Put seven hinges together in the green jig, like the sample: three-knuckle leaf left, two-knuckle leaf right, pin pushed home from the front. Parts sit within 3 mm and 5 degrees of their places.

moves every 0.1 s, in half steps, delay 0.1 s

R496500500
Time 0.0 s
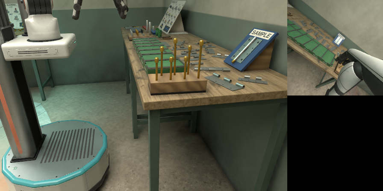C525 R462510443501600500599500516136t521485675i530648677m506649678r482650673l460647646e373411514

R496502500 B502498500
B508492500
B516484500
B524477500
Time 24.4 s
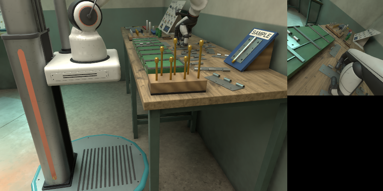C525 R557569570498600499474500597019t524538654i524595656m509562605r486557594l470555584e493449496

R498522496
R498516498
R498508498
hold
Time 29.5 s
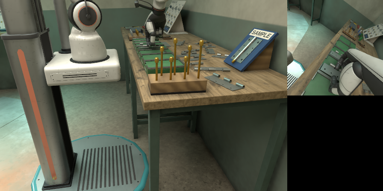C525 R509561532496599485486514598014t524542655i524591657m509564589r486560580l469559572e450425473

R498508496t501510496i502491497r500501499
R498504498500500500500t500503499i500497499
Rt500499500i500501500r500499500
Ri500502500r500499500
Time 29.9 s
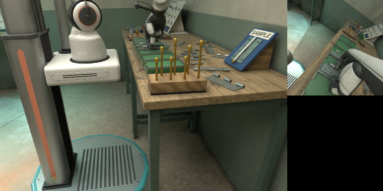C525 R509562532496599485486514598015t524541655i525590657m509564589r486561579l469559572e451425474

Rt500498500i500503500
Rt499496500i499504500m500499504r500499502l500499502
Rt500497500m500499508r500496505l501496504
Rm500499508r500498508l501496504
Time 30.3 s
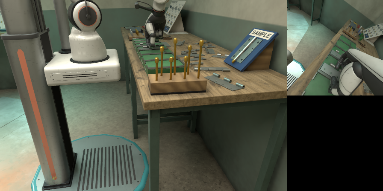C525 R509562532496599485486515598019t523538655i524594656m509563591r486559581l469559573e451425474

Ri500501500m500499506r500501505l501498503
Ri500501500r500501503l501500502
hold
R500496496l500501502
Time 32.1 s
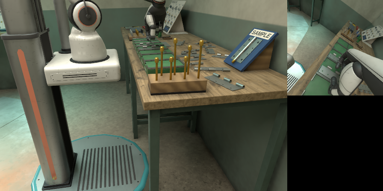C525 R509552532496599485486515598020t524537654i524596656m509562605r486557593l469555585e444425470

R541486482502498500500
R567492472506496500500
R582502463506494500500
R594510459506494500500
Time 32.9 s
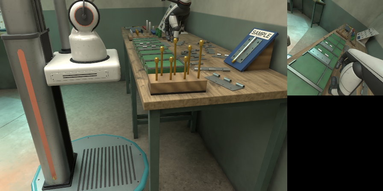C525 R542553519496600494479505598019t524538654i524595656m509562606r486557593l470555585e472431474

R602522456506494498500
R590526461506494498500
R576530468504494498500
R555532477502496498500
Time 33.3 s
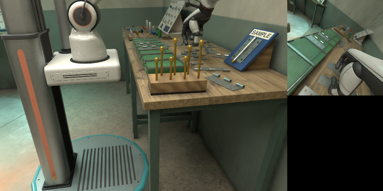C525 R563558511497600499474501597019t524538654i524595656m509562606r486557593l469555585e491441472

R533530484502498496500
R514518491
hold
hold
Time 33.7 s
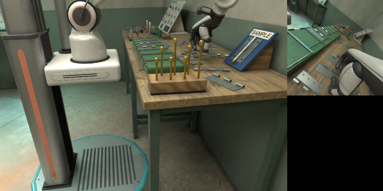C525 R570563508497600500473499596019t524538654i524595656m509562606r486557593l469555585e496445471

hold
R498500498500500500500
hold
hold
hold
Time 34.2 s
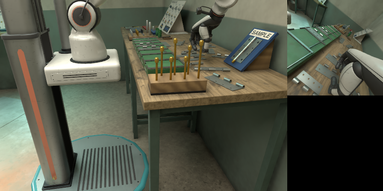C525 R570562508498600500473500596019t524538654i524595656m509562606r486557593l469555585e495445471

hold
R488510499
R478522499
R478530499500498500500
R482532499
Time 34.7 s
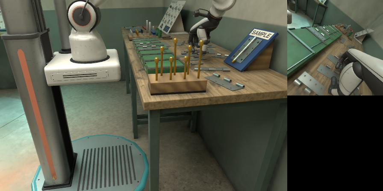C525 R567565508498600500473500596019t524538654i524595656m509562606r486557593l470555585e495444471

R490532499
R494528498
R498522498
R498514498
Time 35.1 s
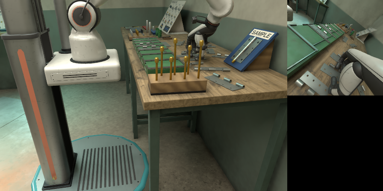C525 R565572509497600499472500596019t524538654i524595656m509562606r486557593l470555585e497446472

R498508498
hold
R498504496
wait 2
Ri500501501
R498502496t500502500i500498501
Rt500504500i500496501
Rt500504500
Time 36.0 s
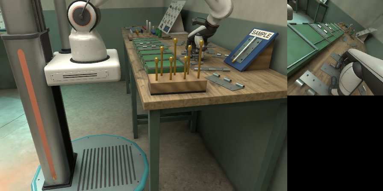C525 R565573509498600500472500596018t524539654i524595656m509562606r486557593l470555585e498446472

Rt500499500i500495500
Ri500495500
Rt500500499i500498499
Rt501506498i501495498m500500497r500500497l501501497
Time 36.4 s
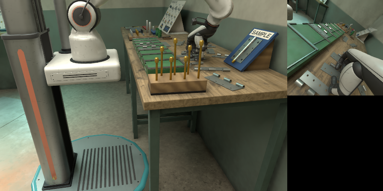C525 R565573509498600500472500596015t524539655i525589656m509562605r486557593l469555585e498446472

Rt501511496i501492496m500499495r500500496l501501496
Rt501512496i502490495r500500496
R498498496t501514496i502488495m500500495r500500496l501501496
R498494496m500500495r499500496
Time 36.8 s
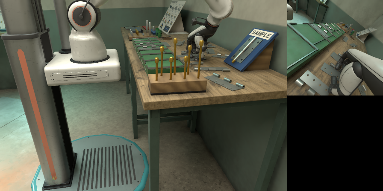C525 R565573509498600500472500596014t524540654i525590656m509561601r486557590l470556581e498446472

R498488498r499500496l501501497
R498480498m500500496r500501496l500501497
R496464498m500500496r500501496l500501497
R490448499
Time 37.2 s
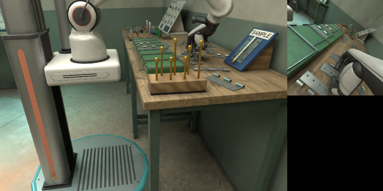C525 R565571509498600499472500596013t524541655i525590656m509561596r486558585l470557577e496445471

R476432497498502500500m500501496r500501497l500501497
R458424496496504500500
R440424495496504498500
R426430496496506500500m500502498r499502498l500501499
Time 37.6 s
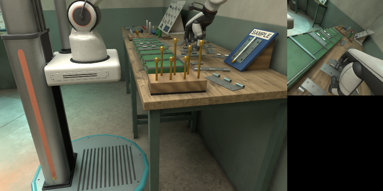C525 R560557508499600498473501596014t524541655i525590656m509562591r486559581l469559574e486438471

R412446495494506500500
R402464496492508500500
R398484496492508500500
R396502496492508500500
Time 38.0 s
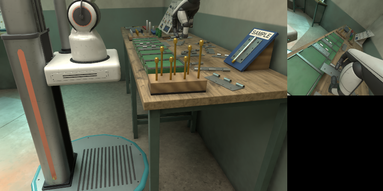C525 R542545508500600494478506597015t524541655i525590656m509564589r486560580l469560573e463428470

R397518494492508502500
R402530496492506502500
R420540497494504500500
R440548495496504500500
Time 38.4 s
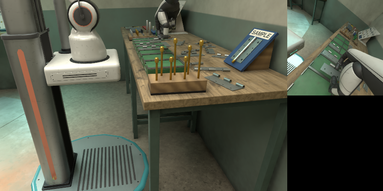C525 R521548507500599488484512598015t524541655i525590656m509564589r486560580l469560573e443425469

R468544496
R484534497
R494518496
hold
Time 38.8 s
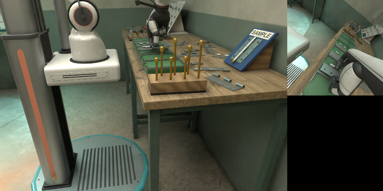C525 R512557507500599485486514598015t524541655i525590656m509564589r486560580l469560573e441425468

hold
R498500498
hold
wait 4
R500502498498500502500
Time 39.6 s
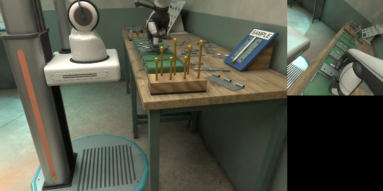C525 R512558507500599486486514598015t524541655i525590656m509564589r486560580l469560573e442425469

R500504500498500504500
R500508502498500506500
R498512500498500504500
R498512498
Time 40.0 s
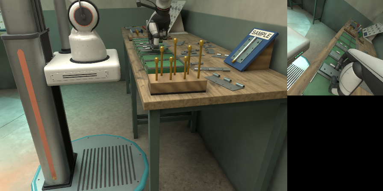C525 R512559508496599484485515598015t524541655i525590656m509564589r486560580l469560573e445425469

R498510496
R498508496
R500508498t501510496i502491497
Rt500503499i500497499
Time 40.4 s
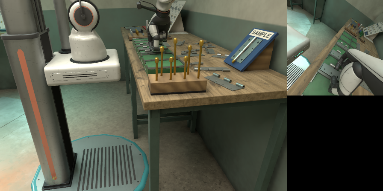C525 R512562508496599484485516598015t524541655i525590657m509564589r486560580l469560573e447425470

Rt500499500i500501500
R498500496500500500500t500498500
Rt500497500i500503500
Rt500497500i500503500
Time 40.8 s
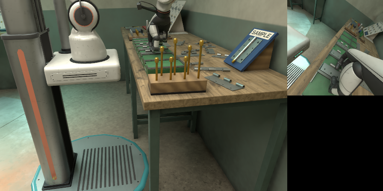C525 R512562508496599484485516598016t524540655i525591657m509564589r486560580l469560573e448425470

Ri499504500m500498506r500500504l501497503
Rm500497510r500498505l500498504
Rm500498512r500496506l501497507
Rm500500509r500498508l501499505
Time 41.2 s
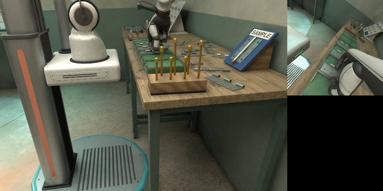C525 R512562508496599484485516598020t524537655i524595657m509561597r486559584l469557576e448425470

Rm499501506r500500506
R498496498t500501499r500500506l501500502
R498490498m500500502r500500503l500500502
R498482496r500500503l500500502
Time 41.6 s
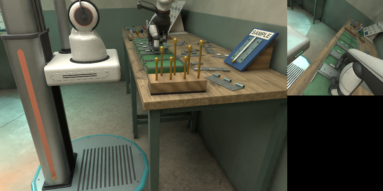C525 R512561508496599484485516598020t524537655i524595657m508562604r486557592l470556581e447425470

R498474496m500500501l500500502
R500468496l501500502
R500470498
R500476498l501499501
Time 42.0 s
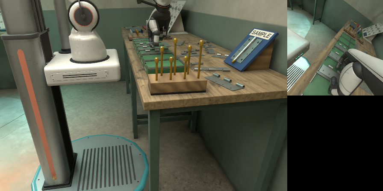C525 R512555508497599484485515598019t524538654i524595657m509562605r486557594l470556584e443425469

R498484498
R498490496
hold
hold
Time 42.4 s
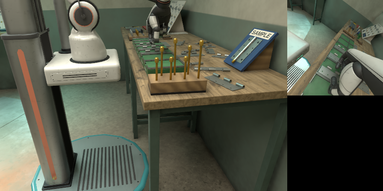C525 R512552508496599484485516598019t524538654i524595657m509562605r486557594l470555584e440425468

hold
hold
R518494499502506500500t500502500i500497499
R540490500502510500500i500498499
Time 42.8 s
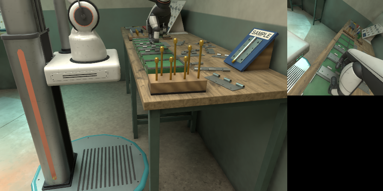C525 R514551508496599484487515598019t524538654i524595657m509562605r486557594l470555584e441425468

R564492498502514498500t500505499i501494498m500500497r500500497l500501498
R580498499504520498500t500499500i500499500m500500501r500499500l500500501
R592502501506522498500t501503499i501496499m500500499r500500499l500500499
R600506502506524496500t500499501i500500501m500500502r500500501l500500501
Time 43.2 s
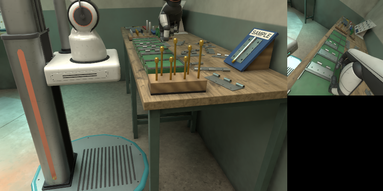C525 R528550508494599487498513599015t524540654i524592656m509561604r486557593l470556584e449425469

R604508502504524494500t500502500i500497500m500501500
R602508502504524494500t500500501i499501501m500501501r500500501
R602510502506524494500
R602512502506524494500m500500501
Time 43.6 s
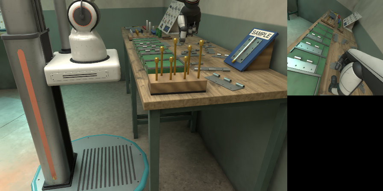C525 R551552510494599491516510598014t524542654i524591656m509562605r486557594l469556584e464428471

R602512502506526494500
R600512504506524494500
R602512502506524492500
R602514502506526492500
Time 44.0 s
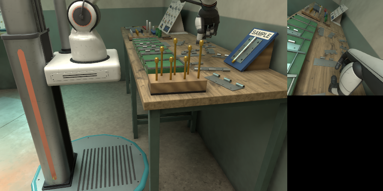C525 R573554511494600495534507594014t524542655i524592657m509562605r486557594l469556584e479434471

R602516502506526494500
R600518502504524494500
R590520503504522492500
R576522504504520492500
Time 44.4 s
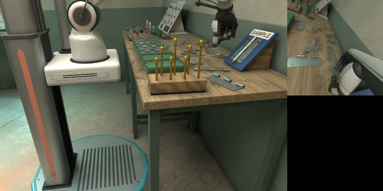C525 R596557512495600499551503586014t524542655i524592657m509562605r486557594l469556584e492442472

R552524501504514494500
R534524498504508494500
R516516497502504496500
hold
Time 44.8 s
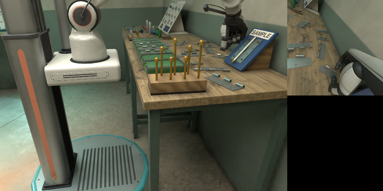C525 R606562513497600502558500581014t524542655i524592657m509562605r486557594l469556584e500449473

hold
hold
hold
hold
hold
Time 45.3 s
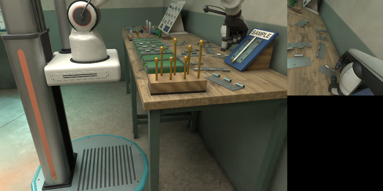C525 R607563513498600501558500581014t524542655i524592657m509562605r486557594l469556584e501449473

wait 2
R492510508
R487520517500498498500
R485530519500496498500
R489532515
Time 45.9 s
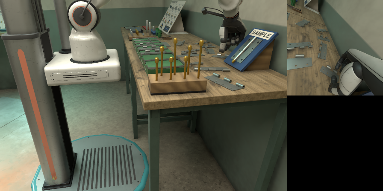C525 R605565515498600501558500582014t524542655i524592657m509562605r486557594l469556584e501449474

R492532506
R496530500
R498524496
R498516496
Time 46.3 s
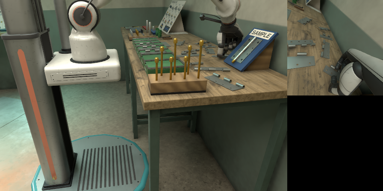C525 R604572517498600501557500582014t524542655i524592657m509562605r486557594l469556584e503451475

R498508498
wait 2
R496504496i500501501
R496502496t500503500i500498501
Rt500505500i500496501
hold
